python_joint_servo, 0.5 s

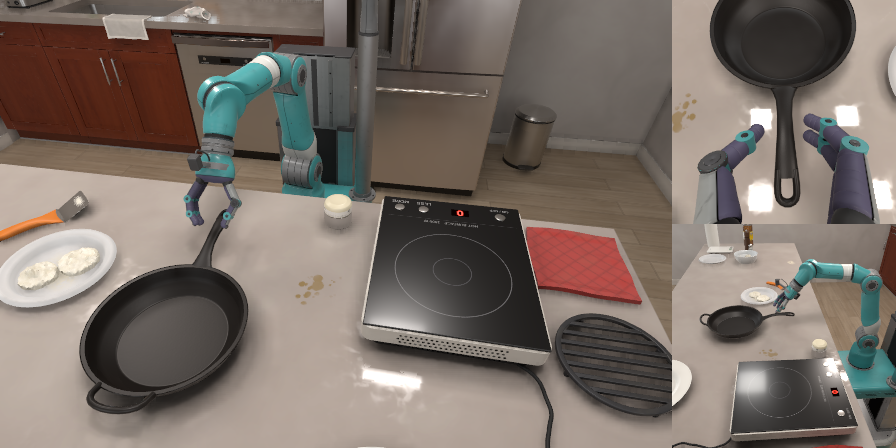R joints 11 3 86 -9 63 59, 503 -56 103, 60 0 -80, 0 -100 0, 39, tips 0 -27 122, 10 26 123, -10 26 123. Torso joints 362. Camera 1075 299 605, -76 -15 -63, -19 98 -1
arm.servo_j([0.185, 0.058, 1.505, -0.158, 1.108, 1.036])
arm.gripper.move(0.039)
arm.move_thumb(0.000, -0.027, 0.122)
arm.move_index(0.010, 0.026, 0.123)
arm.move_middle(-0.010, 0.026, 0.123)
torso.move(0.362)

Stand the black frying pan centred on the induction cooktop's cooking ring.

arm.servo_j([0.173, 0.127, 1.671, -0.041, 0.813, 1.086])
arm.gripper.move(0.029)
arm.move_thumb(0.000, -0.023, 0.122)
arm.move_index(0.010, 0.022, 0.123)
arm.move_middle(-0.010, 0.022, 0.123)
